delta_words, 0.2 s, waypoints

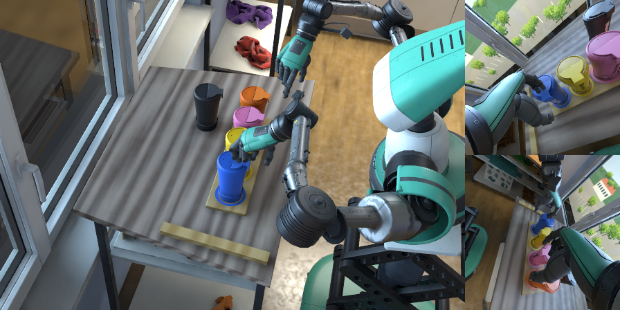R 227 1081 1300, 0 100 0, -57 0 -82, 47, tips 15 4 124, 15 89 126, 6 44 74, -10 40 66, -21 39 60. L 115 1160 1091, 0 100 0, 98 0 -21, 58, tips 15 -11 125, 23 -84 126, 6 -83 125, -10 -40 66, -22 -39 60. Base. Camera 1333, 4 72 69, 100 -5 0

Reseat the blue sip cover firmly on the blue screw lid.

R right 0 open 1t500500500i500499500m500500499r500500500l500500499 L down 8 near 1 open 1t500500500i500500500m500500500r500500500l500500500 B500500500
